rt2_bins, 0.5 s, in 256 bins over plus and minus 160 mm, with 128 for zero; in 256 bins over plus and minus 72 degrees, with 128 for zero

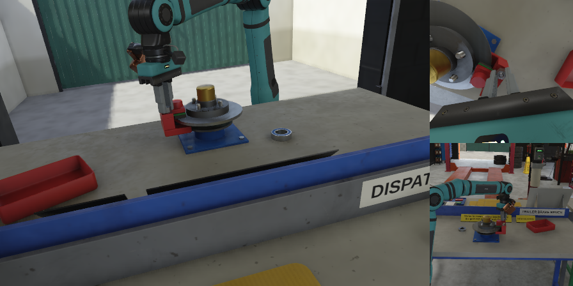R 402 -564 125, 0 0 -100, 51 -86 0, 18. Camera 1168 -785 371, -82 38 -42, 45 89 -8

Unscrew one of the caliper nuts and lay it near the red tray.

0 128 128 129 128 128 233 255
